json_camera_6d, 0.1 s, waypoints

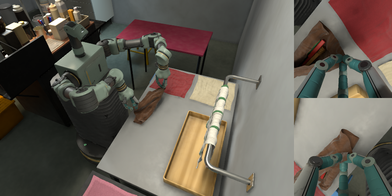R -76 58 1176, 43 73 53, -81 5 59, 0, tips 0 -10 145, 6 3 143, -5 5 143. L 105 -84 1273, 4 68 73, 58 -61 54, 0, tips 0 7 149, 8 -4 150, -8 -4 150. Base. Camera 1769, -4 -68 -73
{"right": {"position": [-0.076, 0.058, 1.176], "rotation": [-0.405, 0.680, -0.612, -0.808, 0.048, 0.587], "gripper": 0.000, "thumb": [0.000, -0.010, 0.145], "index": [0.006, 0.003, 0.143], "middle": [-0.005, 0.005, 0.143]}, "left": {"position": [0.105, -0.084, 1.273], "rotation": [-0.815, -0.399, 0.420, 0.578, -0.613, 0.539], "gripper": 0.000, "thumb": [0.000, 0.007, 0.149], "index": [0.008, -0.004, 0.150], "middle": [-0.008, -0.004, 0.150]}, "base": [0.000, 0.000, 0.000]}

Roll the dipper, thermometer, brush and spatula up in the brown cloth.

{"right": {"position": [-0.054, 0.072, 1.153], "rotation": [-0.405, 0.681, -0.610, -0.825, 0.016, 0.565], "gripper": 0.000, "thumb": [0.000, -0.003, 0.142], "index": [-0.001, -0.001, 0.139], "middle": [0.001, -0.001, 0.139]}, "left": {"position": [0.119, -0.079, 1.274], "rotation": [-0.814, -0.399, 0.422, 0.579, -0.613, 0.538], "gripper": 0.010, "thumb": [0.000, -0.009, 0.140], "index": [-0.013, 0.007, 0.136], "middle": [0.013, 0.008, 0.136]}, "base": [0.000, 0.000, 0.000]}
